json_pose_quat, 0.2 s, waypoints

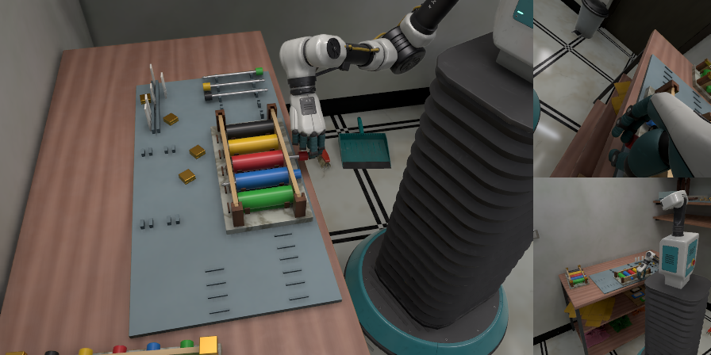R 387 -218 873, 0 0 -100, 34 94 0, 14, tips 14 32 124, 23 61 125, 6 61 125, -10 40 66, -21 39 60. Base. Camera 873 416 1621, -34 -59 -73, -86 50 -1
{"arm": {"position": [0.387, -0.218, 0.873], "rotation": [0.002, -0.171, -0.985, 0.001], "gripper": 0.014, "thumb": [0.014, 0.032, 0.124], "index": [0.023, 0.061, 0.125], "middle": [0.006, 0.061, 0.125], "ring": [-0.010, 0.040, 0.066], "little": [-0.021, 0.039, 0.060]}, "base": [0.000, 0.000, 0.000]}

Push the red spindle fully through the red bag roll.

{"arm": {"position": [0.395, -0.220, 0.873], "rotation": [0.000, -0.172, -0.985, 0.001], "thumb": [0.015, 0.033, 0.124], "little": [-0.021, 0.039, 0.059]}}
